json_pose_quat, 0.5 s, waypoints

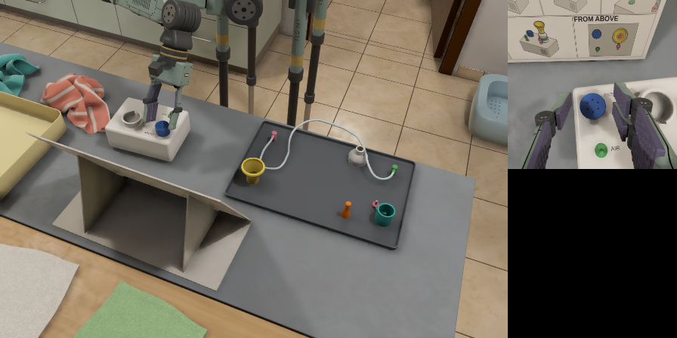R 703 0 121, 55 0 -84, -1 -100 0, 52. Camera 1402 551 938, -60 -26 -76, -41 91 2
{"arm": {"position": [0.703, 0.000, 0.121], "rotation": [0.002, 0.958, -0.004, 0.286], "gripper": 0.052}}

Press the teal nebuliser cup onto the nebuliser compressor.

{"arm": {"position": [0.698, 0.099, 0.151], "rotation": [-0.015, 0.957, 0.048, 0.287], "gripper": 0.054}}
